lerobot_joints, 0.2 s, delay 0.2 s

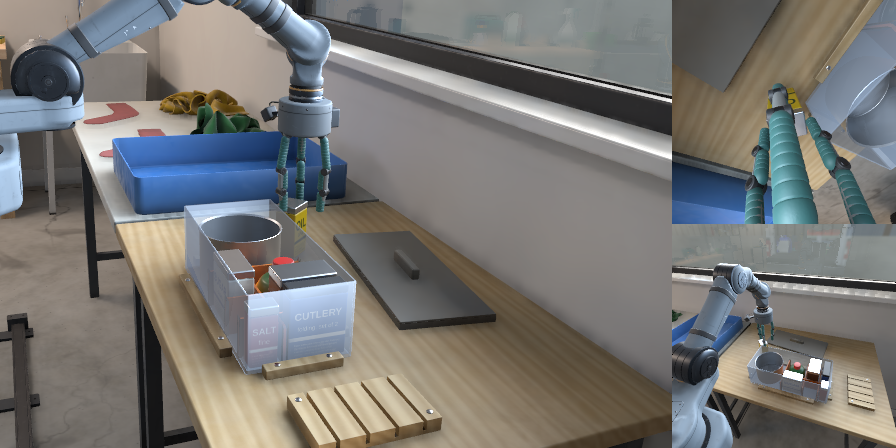R joints -17 18 48 79 -17 62 -1, 654 44 115, -1 0 -100, -28 -96 0, 65. Torso joints 782. Base. Camera 166 -1205 554, 39 86 -34, 92 -39 5
{"j1.pos": -17.3, "j2.pos": 17.7, "j3.pos": 48.4, "j4.pos": 78.9, "j5.pos": -16.6, "j6.pos": 62.0, "j7.pos": -0.8, "grip.pos": 51, "t1.pos": 781.7, "forward.pos": 0.0, "left.pos": 0.0, "turn_left.pos": 0.0}

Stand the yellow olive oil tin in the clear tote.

{"j1.pos": -14.7, "j2.pos": 14.9, "j3.pos": 39.9, "j4.pos": 73.9, "j5.pos": -22.0, "j6.pos": 78.3, "j7.pos": -3.6, "grip.pos": 44, "t1.pos": 781.9, "forward.pos": 0.0, "left.pos": -0.2, "turn_left.pos": 0.0}
